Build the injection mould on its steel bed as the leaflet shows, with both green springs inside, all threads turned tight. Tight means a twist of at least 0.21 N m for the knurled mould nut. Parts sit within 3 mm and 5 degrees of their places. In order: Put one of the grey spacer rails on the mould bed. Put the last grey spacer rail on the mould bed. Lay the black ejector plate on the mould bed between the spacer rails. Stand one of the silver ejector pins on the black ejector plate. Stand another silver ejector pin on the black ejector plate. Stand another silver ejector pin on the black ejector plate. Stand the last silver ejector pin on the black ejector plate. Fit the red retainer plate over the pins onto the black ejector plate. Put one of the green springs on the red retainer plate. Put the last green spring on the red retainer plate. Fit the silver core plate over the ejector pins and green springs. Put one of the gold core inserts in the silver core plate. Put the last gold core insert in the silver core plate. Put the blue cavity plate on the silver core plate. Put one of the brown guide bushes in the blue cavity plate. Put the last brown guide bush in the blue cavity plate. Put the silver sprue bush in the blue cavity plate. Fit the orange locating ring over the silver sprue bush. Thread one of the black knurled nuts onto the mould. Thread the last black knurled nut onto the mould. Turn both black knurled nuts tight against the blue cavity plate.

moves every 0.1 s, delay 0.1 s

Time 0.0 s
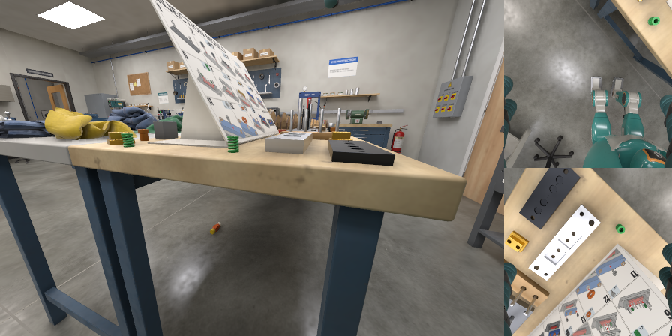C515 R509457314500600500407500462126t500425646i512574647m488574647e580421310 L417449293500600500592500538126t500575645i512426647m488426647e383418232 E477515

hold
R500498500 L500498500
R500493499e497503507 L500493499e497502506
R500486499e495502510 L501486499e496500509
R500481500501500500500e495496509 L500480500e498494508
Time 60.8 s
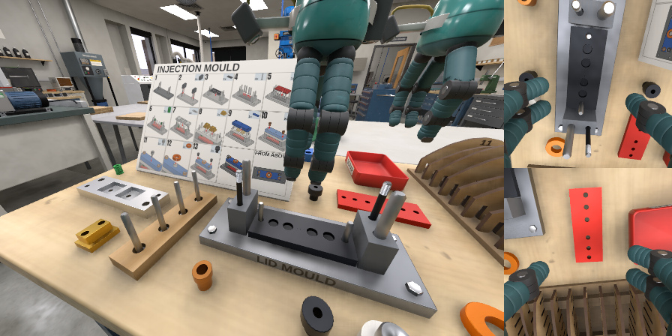C527 R559514311500600500538500592070t500456645i512543647m488543647e612451258 L511517294498600500521500598068t500543645i512458647m488458647e440435281 E502527

L471499516500481499500
L471500516500481500500
L470501515500481500500
L470502515501482500500
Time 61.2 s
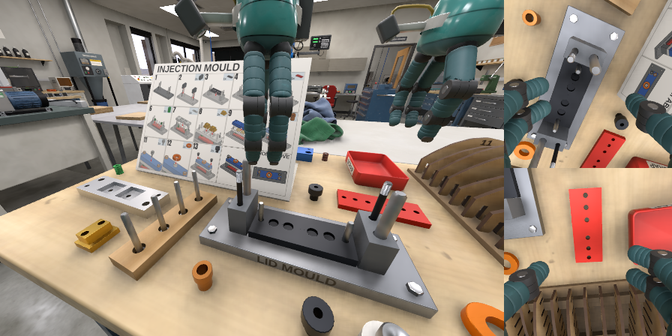C527 R559514311500600500538500592070t500456645i512543647m488543647e612450258 L498516301499600500493500600068t500543645i512458647m488458647e429434280 E502527

L470503516501482500500
L471506516500481499500
L471509516500481499500
L471512516500482500500
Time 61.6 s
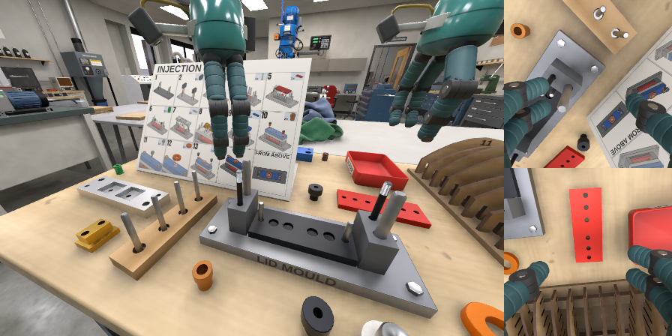C527 R559514311500600500538500592070t500456645i512543647m488543647e612451258 L486519307500600500466500594068t500543645i512458647m488458647e420435279 E502527

L473514514500484500500
L479512511500487500500
L485509508500490500500
L492505504
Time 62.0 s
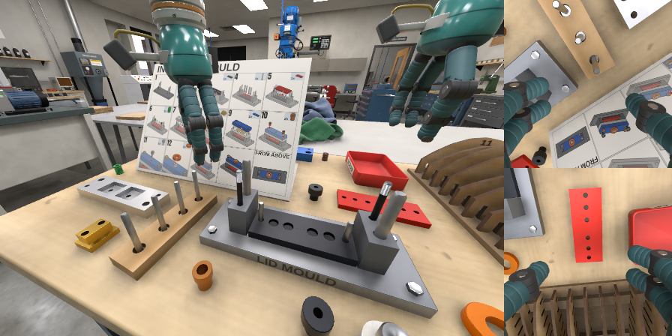C527 R559514311500600500538500592070t500456645i512543647m488543647e612450258 L475524313500600500446500584068t500543645i512458647m488458647e414438279 E502527

hold
L500500500501500500500
hold
L500499500500500500500
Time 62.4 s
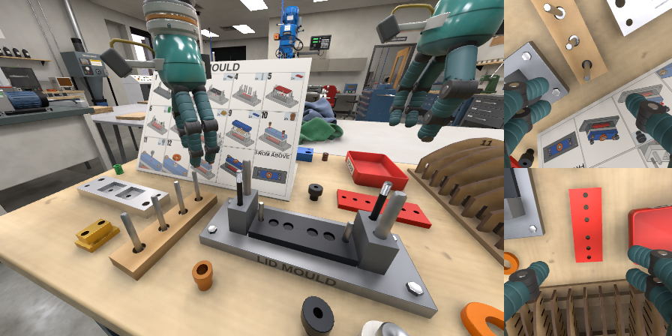C527 R559514311500600500538500592070t500456645i512543647m488543647e612450258 L474525314500600500443500582068t500543645i512458647m488458647e414438278 E502527

hold
L500500500t500496501i500504500m500504500
L500503500t500488501i500512500m500511500
L501507500t500488500i500512500m500512499
L501509500t500488500i500512500m500512500
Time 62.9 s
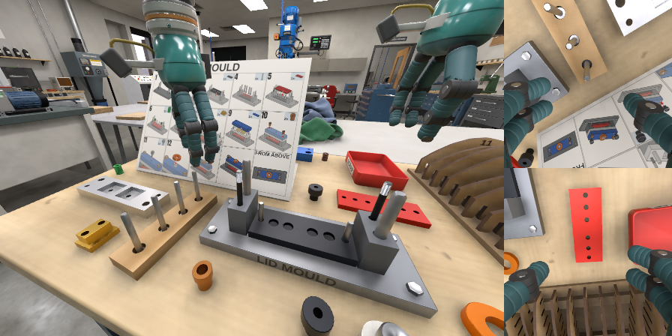C527 R559514311500600500538500592070t500456645i512543647m488543647e612450258 L474525314500600500443500582056t500536646i512464647m488464647e414439279 E502527

L501509499t500487500i500512500m500513500
L501508499t500489500i500512500m500512500
L500508499t500496499i500504499m500503499
L500508500t500497500i500503500m500504500
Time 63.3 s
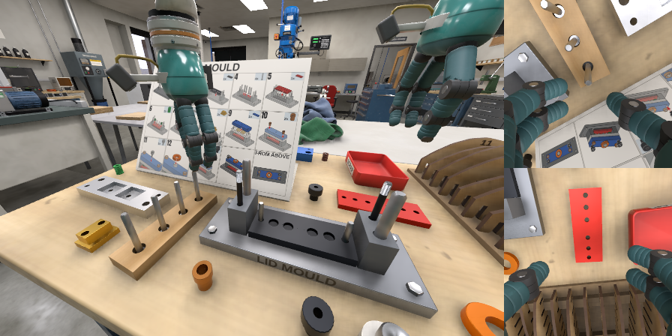C527 R559514311500600500538500592070t500456645i512543647m488543647e612450258 L474529314500600500443500582028t500522646i512477647m488478647e415440280 E502527

L500508500t500498499i500502499m500502499
L500508500t500494499i500505499m500506499
L500508500t500499500i500501500m500501500
L500508500t500497500i500502500m500502500
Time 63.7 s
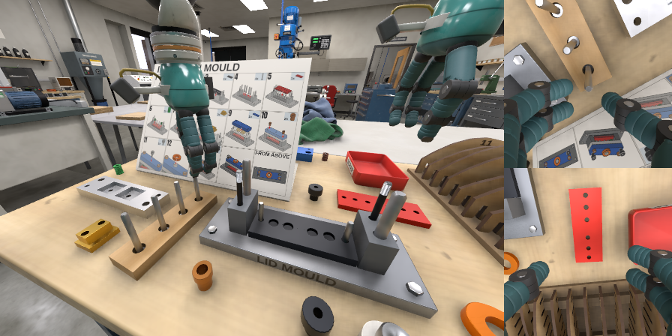C527 R559514311500600500538500592070t500456645i512543647m488543647e612450258 L474533313500600500443500582021t500519645i512480646m488481646e415442280 E502527

L500508500t500502501i500500501m500499501e504501501
L500508500
L501507500
L500506500
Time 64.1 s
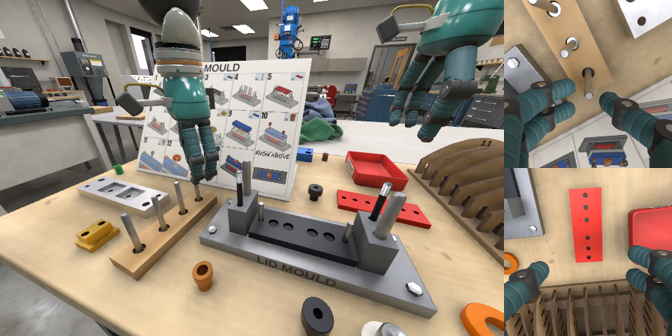C527 R559514311500600500538500592070t500456645i512543647m488543647e612451258 L474536313500600500443500582022t500520645i512480647m488481647e416444281 E502527

hold
hold
hold
hold
L499500500
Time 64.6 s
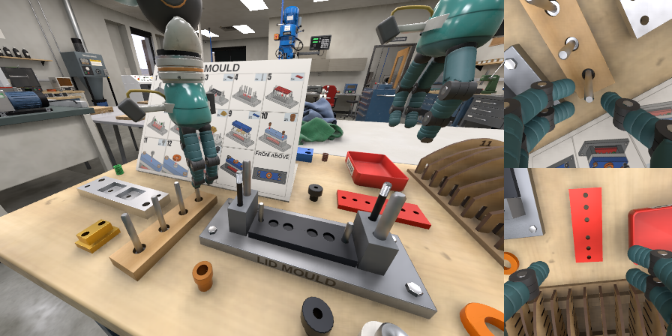C527 R559514311500600500538500592070t500456645i512543647m488543647e612451258 L474537314500600500443500582023t500520646i512481647m488481647e416444281 E502527

hold
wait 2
Lt500495500i500505500m500506500
hold
Lt500495500i500506500m500506500
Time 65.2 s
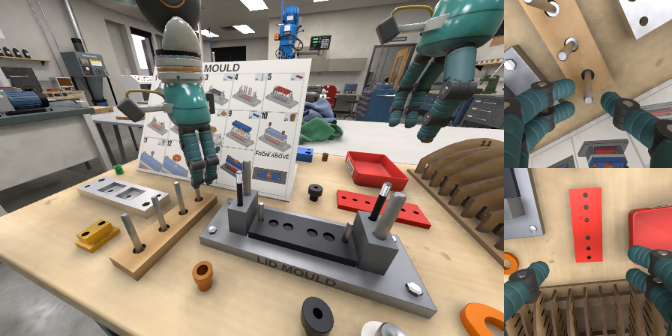C527 R559514311500600500538500592070t500456645i512543647m488543647e612451258 L474537313500600500443500582019t500518646i512482647m488483647e416444281 E502527

Lt500495500i500506500m500506500
Lt500495500i500506500m500506500
Lt500495500i500506500m500506500
Lt500495500i500506500m500506500
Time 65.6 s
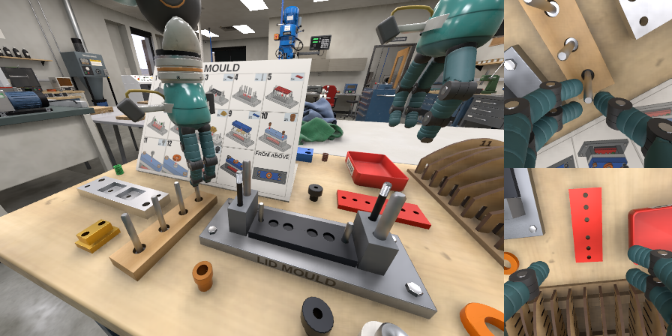C527 R559514311500600500538500592070t500456645i512543647m488543647e612451258 L474537313500600500443500582006t500512646i512489647m488490647e416444281 E502527

Lt500495500i500506500m500506500
L500495500t500498499i500502499m500502499
L500485500t500496497i500504497m500503498
L500473500t500493496i500507496m500504497
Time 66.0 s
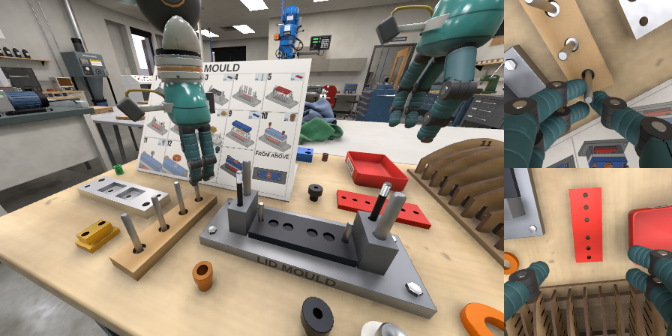C527 R559514311500600500538500592070t500456645i512543647m488543647e612451258 L474536313500600500443500582000t500510646i512491648m488495647e416442280 E502527

L500462499
L502455498
L506450496i500508497
L516455491498501500500
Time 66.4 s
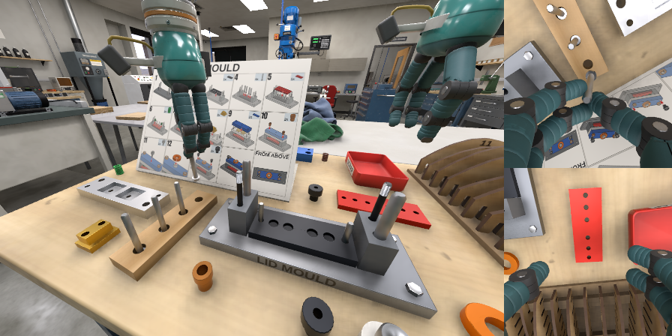C527 R559514311500600500538500592070t500456645i512543647m488543647e612451258 L475519313500600500443500582000t500508645i512491647m488497645e414434276 E502527

L530465484497502500500
L541478479497502500500
L547488476497502500500
L548497474497503500500e538494504
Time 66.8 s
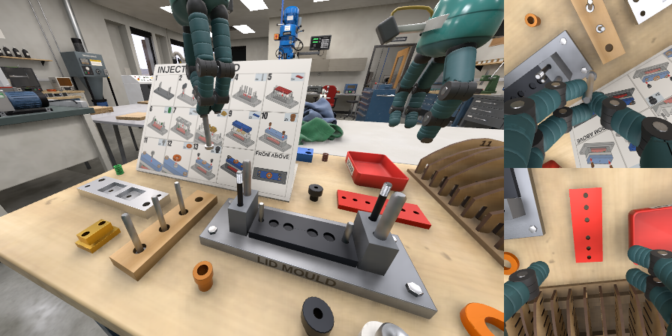C527 R559514311500600500538500592070t500456645i512543647m488543647e612451258 L488505306500600497445503584000t500508645i512491647m488497645e424429277 E502527

L548501474497503500500
L540510479498502500500
L525524486498502500500
L512535493
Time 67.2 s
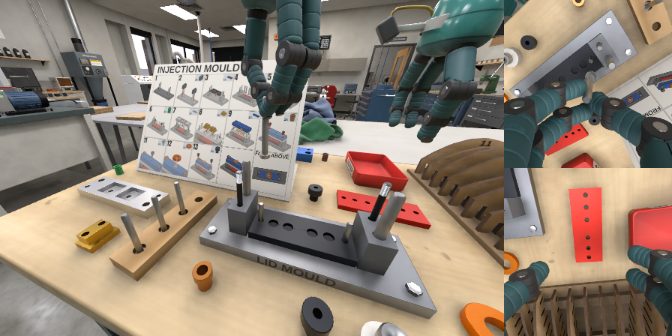C527 R559514311500600500538500592070t500456645i512543647m488543647e612451258 L506508295499600493449505586000t500508645i512491647m488497645e439430279 E502527

L504538498
L501535500
L500529500
L500520500
